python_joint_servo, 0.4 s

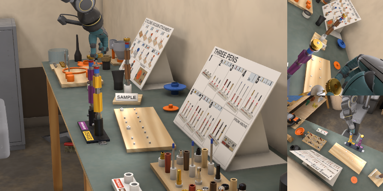R joints 27 13 48 110 16 29 -41, 470 188 1041, 0 0 -100, 69 72 0, 12, tips 14 21 91, 14 55 92, 6 36 57. Torso joints 577. Base. Camera 163 -1246 1339, 29 92 -28, 95 -30 -1
arm.servo_j([0.475, 0.219, 0.832, 1.927, 0.281, 0.511, -0.719])
arm.gripper.move(0.012)
arm.move_thumb(0.014, 0.021, 0.091)
arm.move_index(0.014, 0.055, 0.092)
arm.move_middle(0.006, 0.036, 0.057)
torso.move(0.577)
base.move(0.000, 0.000, 0.000)

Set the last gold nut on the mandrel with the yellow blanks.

arm.servo_j([0.504, 0.193, 0.854, 1.975, 0.327, 0.489, -0.758])
arm.gripper.move(0.009)
arm.move_thumb(0.014, 0.022, 0.090)
arm.move_index(0.015, 0.051, 0.091)
arm.move_middle(0.006, 0.036, 0.056)
